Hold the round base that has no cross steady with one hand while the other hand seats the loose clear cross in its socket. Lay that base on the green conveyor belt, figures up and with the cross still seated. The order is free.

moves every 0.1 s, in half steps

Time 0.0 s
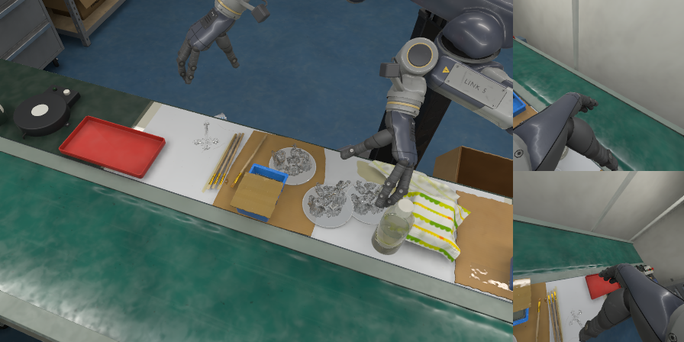C552 R474647434500600500409500459096t515488623i521606624m504606625r487607622l472604602e498630516 L551654363435572474453489588096t515512623i521394624m504394625r487393622l472396602e636631364

R501498504 L500498503
Rm500498500
Ri498500500m500481499r500489501l500498501
Ri496500500m500456485r500458494l502476507
Ri495500500m502445462r502437467l506446496
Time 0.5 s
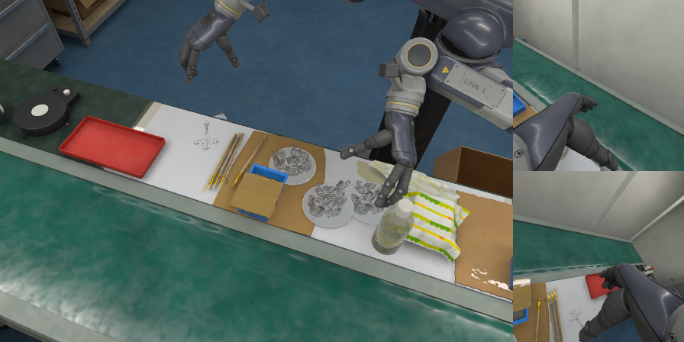C552 R474647434500600500409500459086t515488623i518605624m504571617r487576620l473588608e498630516 L551654364436572474453489588096t515512623i521394624m504394625r487393622l472396602e636631364

Rm502460457r503450448l507440468
Ri498500500m502483470l505462455
Rl501489465
Rm500499494l500500486
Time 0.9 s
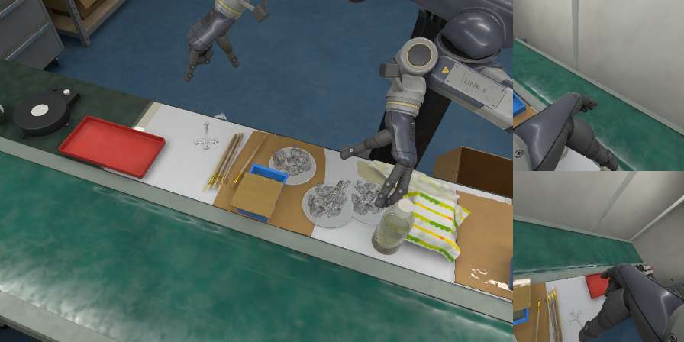C552 R474647434500600500409500459072t515488623i515605624m506543579r490539571l478538564e498630516 L551654364436572474453489588096t515512623i521394624m504394625r487393622l472396602e636631364

Rt500501500i500499500m500500495r500501495l500501494
R497512506497500500500t500509501i500491501
R493534510494498497500t500514501i500488501
R486558517490498496500t500514499i500485495
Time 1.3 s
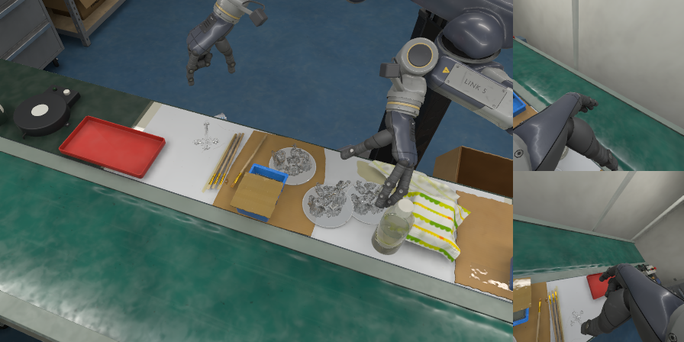C552 R473652435501600497409500458055t515499624i516594625m506544574r490540566l479539560e497633519 L551654363436572474453489588096t515512623i521394624m504394625r487393622l472396602e636631364

R481578523483496495500t500512493i500486489
R478590529477498492500t500513485i500486483e490584568 Le497498500
R478596529473502491500t501510485i501489488e500592572
R479596527472508492500t501510489i500497494e510596568 L503498503
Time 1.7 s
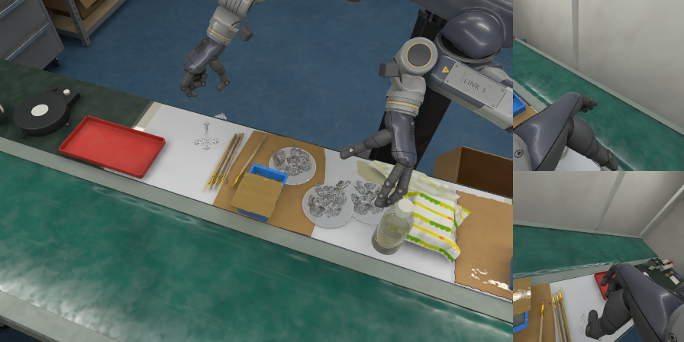C552 R468672440507598480409498459030t516515609i516576608m506544574r490540566l479539560e495651533 L551654364436572474453489588096t515512623i521394624m504394625r487393622l472396602e636630364

R481596526473512491500t500505495i500497499e519596560
R482594524476518491500i500498500e526590550
R482594524477524492500t500502499i500498499e532584539
R483596520483526495500t501507499i501494498m500500498r500500498l500501498e534576528
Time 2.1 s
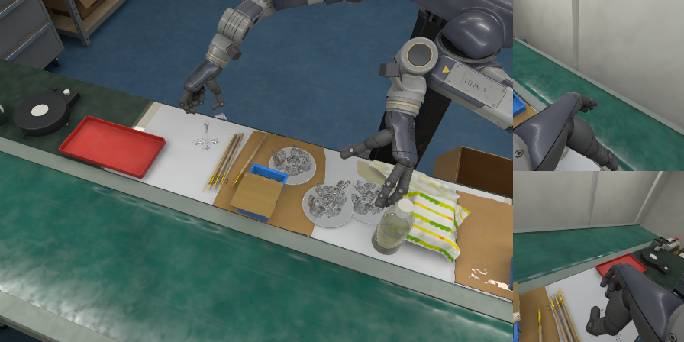C552 R463694444508592461404497473024t516520606i516574607m506544574r490540566l478539560e501671544 L551654364436572474453489588096t515512623i521394624m504394625r487393622l472396602e636631364

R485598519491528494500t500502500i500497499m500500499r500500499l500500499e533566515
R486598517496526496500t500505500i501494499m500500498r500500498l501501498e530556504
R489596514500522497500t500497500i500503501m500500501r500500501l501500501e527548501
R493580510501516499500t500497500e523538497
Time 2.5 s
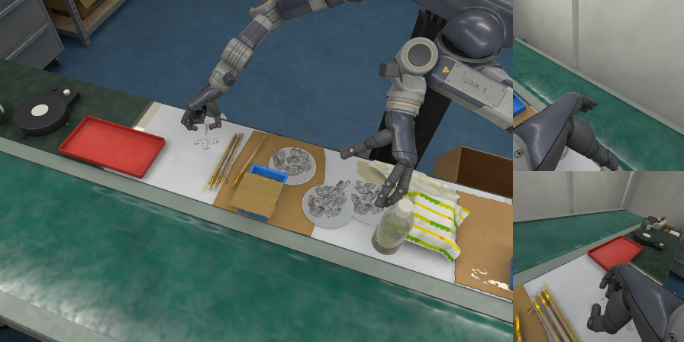C552 R460715447504590458400500491020t516522606i517571607m506544573r490540565l479539559e508684546 L551654364436572474453489588096t515512623i521394624m504394625r487393622l472396602e636630364

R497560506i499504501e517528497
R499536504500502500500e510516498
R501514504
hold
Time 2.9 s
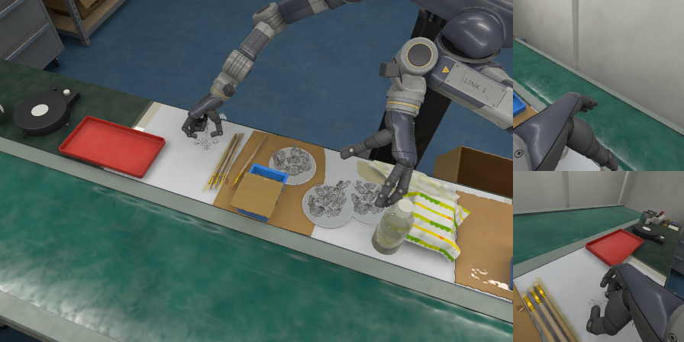C552 R460722448503590457400500493023t516520606i516573607m506544574r490540566l479539559e510688546 L551654364436572474453489588096t515512623i521394624m504394625r487393622l472396602e636631364

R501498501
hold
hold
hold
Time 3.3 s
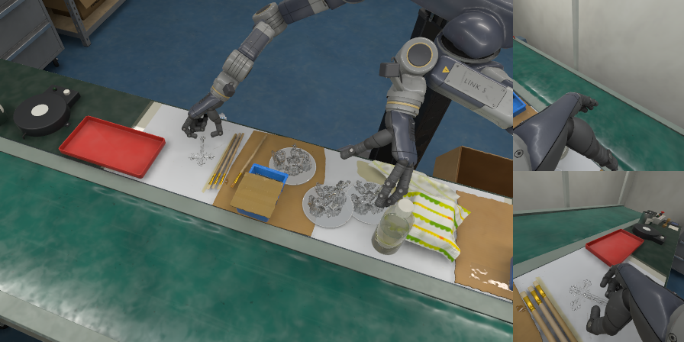C552 R460722448503590458400500493023t516520606i516573607m506544574r490540566l479539559e510688546 L551654364436572474453489588096t515512623i521394624m504394625r487393622l472396602e636631364

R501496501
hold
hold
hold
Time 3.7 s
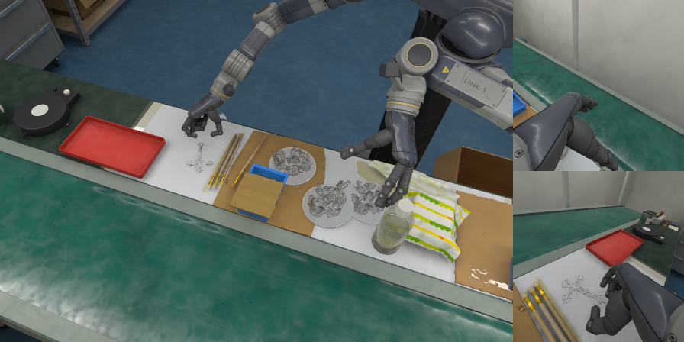C552 R460721448503590458400500493023t516520606i516573607m506544574r490540566l479539559e510688546 L551654364436572474453489588096t515512623i521394624m504394625r487393622l472396602e636631364

R500496486
R497494469499500501500
R494494455493500510500
R493492446489502514500
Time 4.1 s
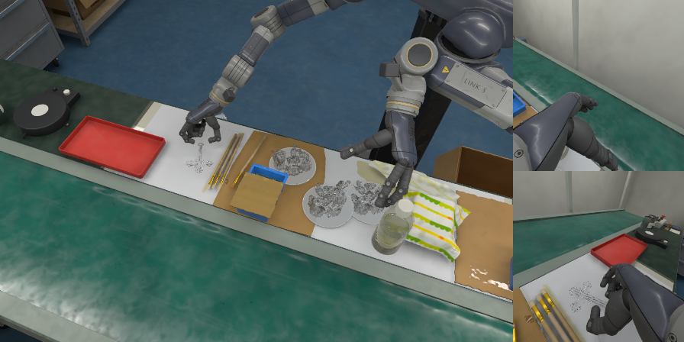C552 R458721440499589455400495493023t516520606i516573607m506544574r490540566l479539560e509688541 L551654364436572474453489588096t515512623i521394624m504394625r487393622l472396602e636631364

R493494441494504506500e488490449
R492498439501506496500e479474432
R493504449506506491500e482472435
R497510466508502491500
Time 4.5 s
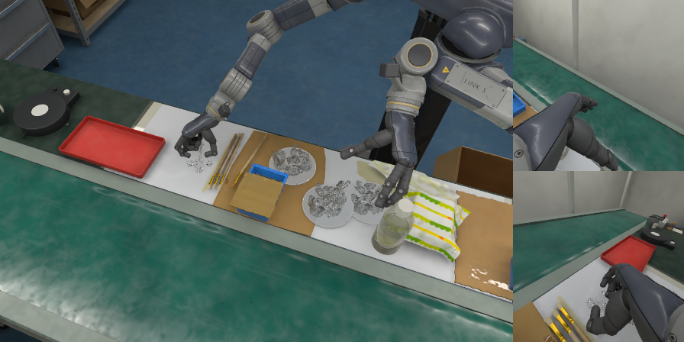C552 R457721427500590456400498497023t516520606i516573607m506544574r490540566l479539559e506684528 L551654363436572474453489588096t515512623i521394624m504394625r487393622l472396602e636630364

R498506484506500494500
hold
hold
hold
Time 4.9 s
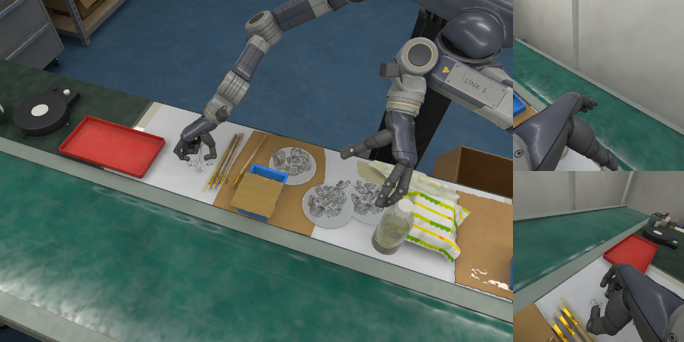C552 R457722426502591458400500496023t516520606i516573607m506544574r490540566l479539560e505682525 L551654364436572474453489588096t515512623i521394624m504394625r487393622l472396602e636630364

hold
hold
R500500503
hold
R500500503
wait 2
R501514501
R501530501
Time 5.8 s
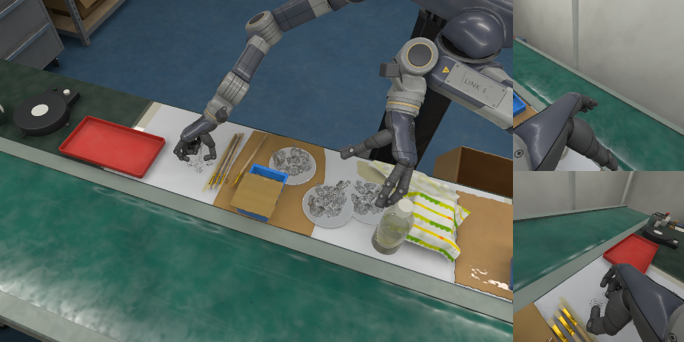C552 R456723426502591458400500496023t516520606i516573607m506544574r490540566l479539560e505683525 L551654364436572474453489588096t515512623i521394624m504394625r487393622l472396602e636630364

R501538501
R500538503
R501532501
R501522501
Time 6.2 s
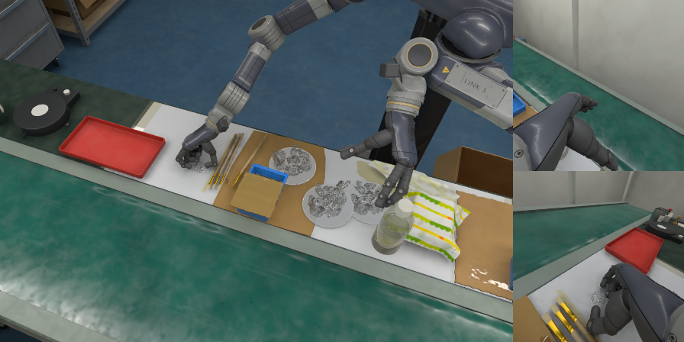C552 R456732426502591458400500496023t516520606i516573607m506544574r490540566l479539560e508686524 L551654364436572474453489588096t515512623i521394624m504394625r487393622l472396602e636630364

R503512503
hold
Rt500500501
hold
Rt500503501i500496501
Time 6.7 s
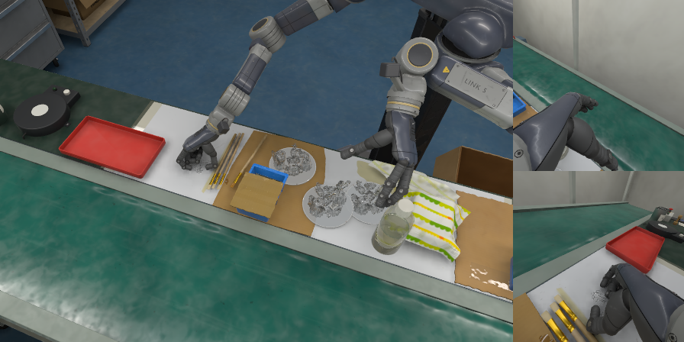C552 R457733426502591458400500496023t517521606i517573607m506544574r490540566l479539560e508687524 L551654364436572474453489588096t515512623i521394624m504394625r487393622l472396602e636630364

Rt500505500
Ri500495500
Ri501495500
Rt500502500i501495500
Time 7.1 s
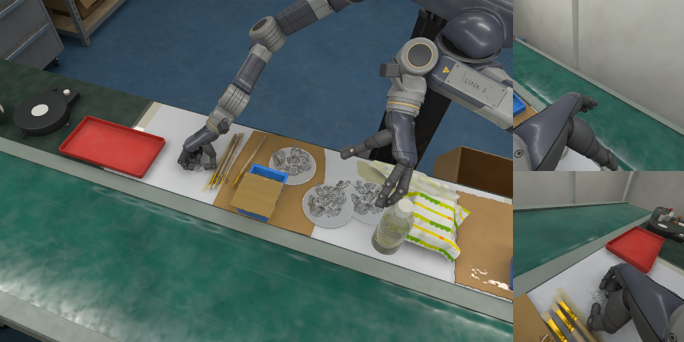C552 R457733426502591458400500496016t517525606i517567608m506544574r490540566l479539560e508687524 L551654364436572474453489588096t515512623i521394624m504394625r487393622l472396602e636631364

Ri501495500
Rt500503500i500495500
Rt500504500i500495500
Rt500504500i500495500
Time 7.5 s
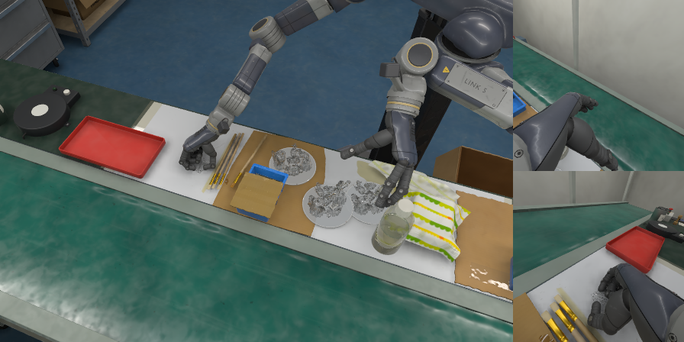C552 R456733426502591458400500496011t518527606i518562608m506543574r490540566l479539560e508687524 L551654364436572474453489588096t515512623i521394624m504394625r487393622l472396602e636630364

Rt499500500i500499500
Rt500502499i501498498r500500499l500500499
Rt500503499i501497498m500500497r500500497l500500498
Rl500500497
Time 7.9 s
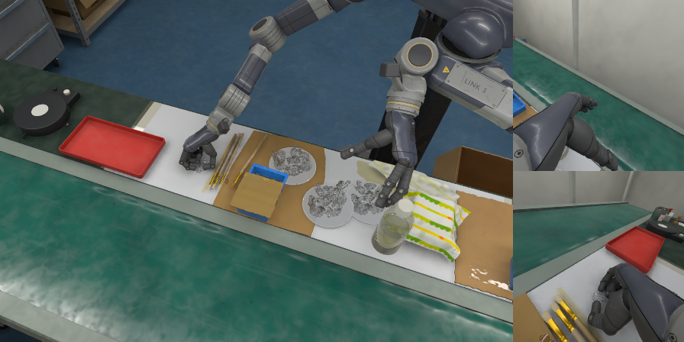C552 R457733426502591458400500496010t518529606i518562607m506544572r490540564l479539558e508687524 L551654364436572474453489588096t515512623i521394624m504394625r487393622l472396602e636630364

Ri500496499m500500497r500500497
Rt499502499m500500497r500500497l500500498
Rm500500497l500501498
hold
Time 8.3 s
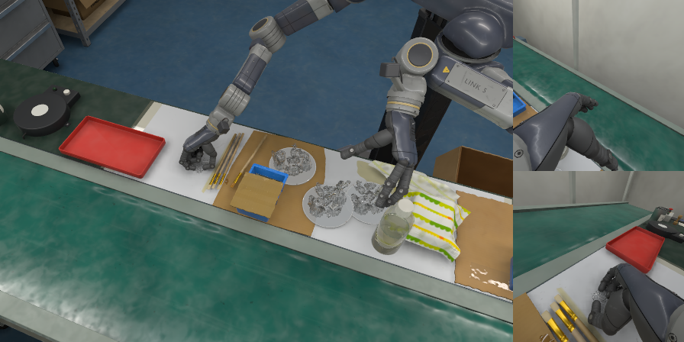C552 R457733426502591458400500496009t518529606i518563608m506544568r490540561l479540555e508687524 L551654364436572474453489588096t515512623i521394624m504394625r487393622l472396602e636630364

Rm500500498r500501499l500501499
R500502503
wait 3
R500490503r499501499l500500499
R500478503m500501499r499501498
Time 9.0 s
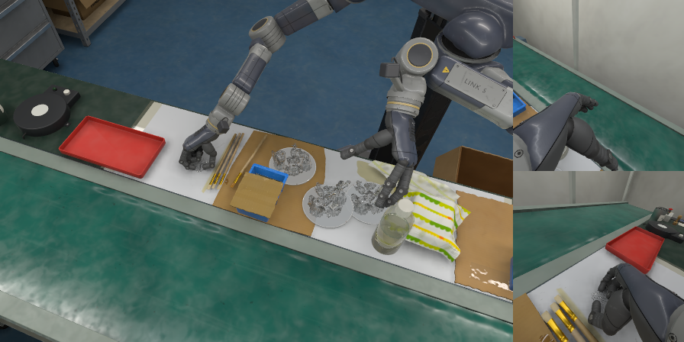C552 R456731426502591458400500496009t518529607i518562608m506544567r490541560l478541554e508687524 L551654363436572474453489588096t515512623i521394624m504394625r487393622l472396602e636631364

R501470501t500500499i501497499e490484502
R501470501r501500500
R500470503t500500499m500499501r500500501l501500501
R500470503i500498499m500499502r500499502
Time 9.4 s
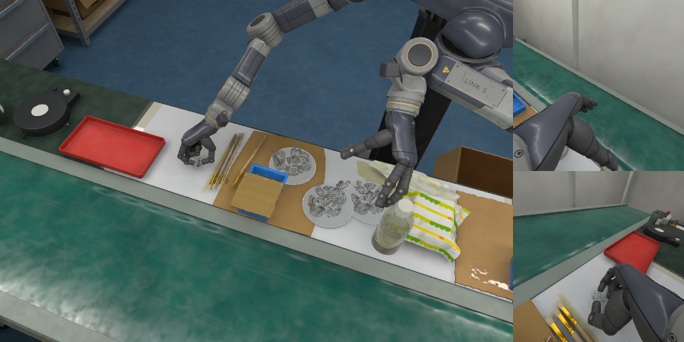C552 R456725426502591458400500497010t518528606i518562608m506544567r490542560l479541554e506684525 L551654364436572474453489588096t515512623i521394624m504394625r487393622l472396602e636630364

R501470501i500499500m500499503l501499502
R501474501r500500502
R500484503m500500502r500500502
Rl500500501
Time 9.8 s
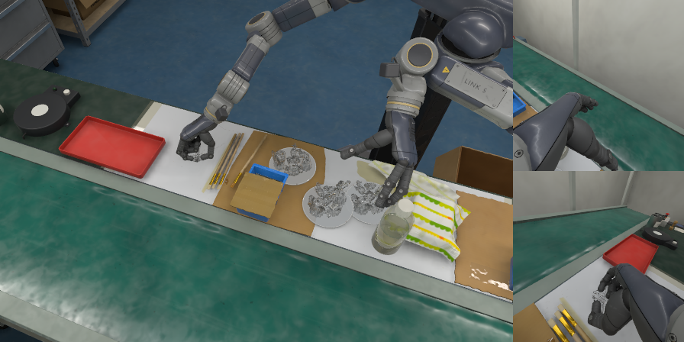C552 R456721426502591458400500496009t518528606i518562608m506543570r490541562l479540556e505683525 L551654364436572474453489588096t515512623i521394624m504394625r487393622l472396602e636630364

Rm500500501l500500501
Rt500499500m500500501r500500501l500500501
R501498501t500501500i500498499
R501494501m500500499r500500499
R501492501t500503500i500497499r500500498l500500499
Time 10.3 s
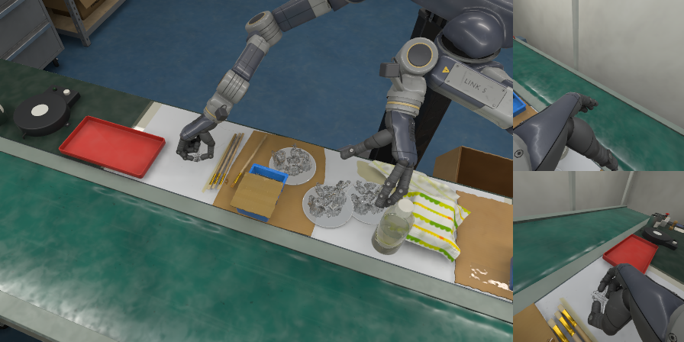C552 R456721426502591458400500496009t518528606i518562608m506543570r490541563l479540557e505682525 L551654364436572474453489588096t515512623i521394624m504394625r487393622l472396602e636630364

R501494501t500503499m500501498l500501498
Ri501496499m500501498r500500498
Ri501496498
Rm500500499r500501499l501500499
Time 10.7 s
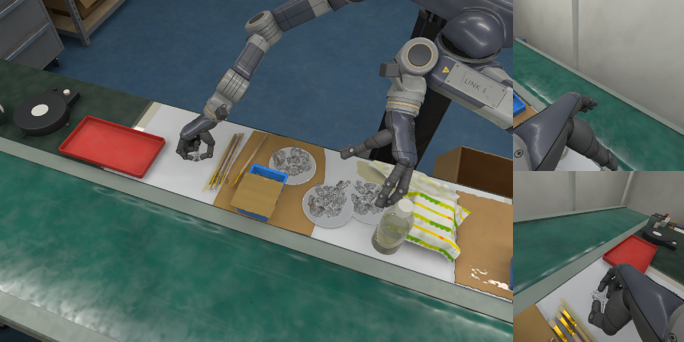C552 R456720426502591458400500496009t518530607i518562609m506544568r490541561l478540555e505682525 L551654364436572474453489588096t515512623i521394624m504394625r487393622l472396602e636630364

hold
R500492503 L501492504
R500482503e497480500 L501482504e497486500
R501470501e497466500 L501470501e499472499
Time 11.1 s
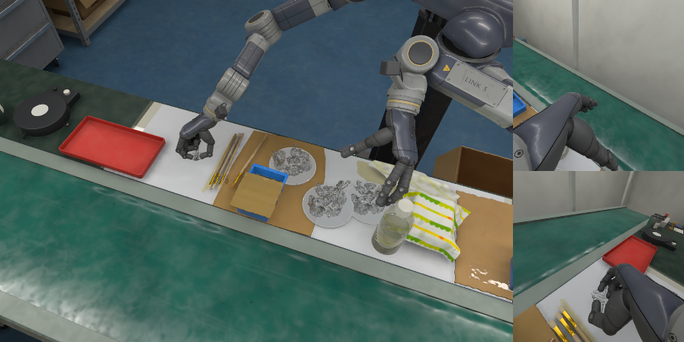C552 R456718426502591458400500496009t518530607i518562608m506544567r490542560l479540554e505680525 L551652364436572474453489588096t515512623i521394624m504394625r487393622l472396602e636629364

R503460503e500460500 L501460501e499462499
R501452504e500458500 L503454503e496458499
R500448503e499456499 L501448504e496454499
R500454503e499458499 L500452503e496456499
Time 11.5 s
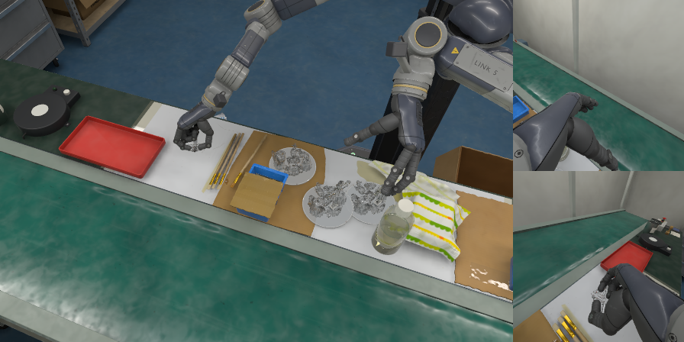C552 R456708426502591458400500496009t518530607i518562608m506544567r490542560l479540554e504671525 L551642364436572474453489588096t515512623i521394624m504394625r487393622l472396602e636620364

R501458501e500460497 L500458503e497460500
R501460501e500460497 L501460501e499462499
R501458501e500458497 L501458501e499460499
R500458503e500458500 L501456504e497458500
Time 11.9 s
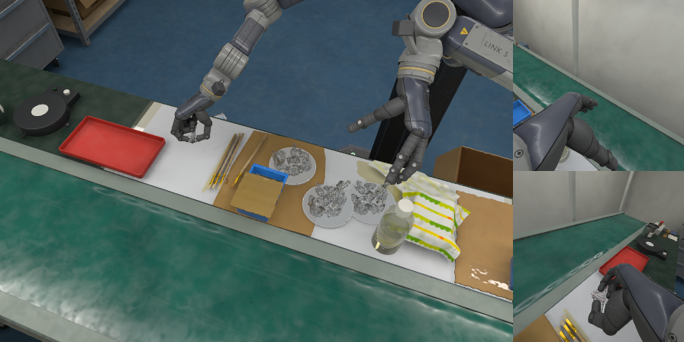C552 R456699426502591458400500496009t518530607i518562608m506544567r490542560l479540554e504662525 L551633363436572474453489588096t515512623i521394624m504394625r487393622l472396602e636611364

R500460503e500460500 L501460504e497460500
R500460503e501462499 L501460504e497462500
R503462503e501462499 L501462501e499462499
R503458503e500458500 L501458501e499460499
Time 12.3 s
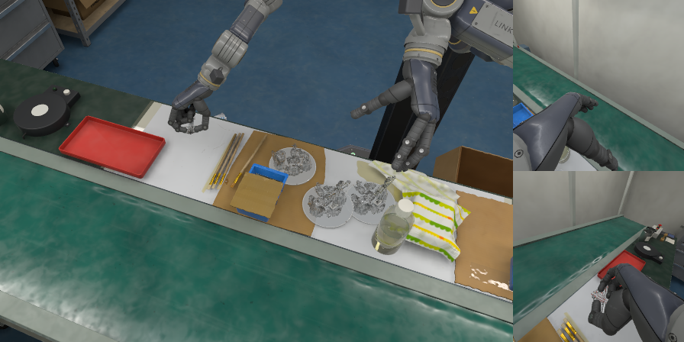C552 R456690426502591458400500496009t518530607i518562608m506544567r490542560l479540554e504653525 L551624363436572474453489588096t515512623i521394624m504394625r487393622l472396602e636602364

R500458503e499458499 L501458504e497458500
R500460503e500462497 L501460504e497460500
R501462501e500462497 L501462504e497462500
R501462501e501462499 L501462501e499464499
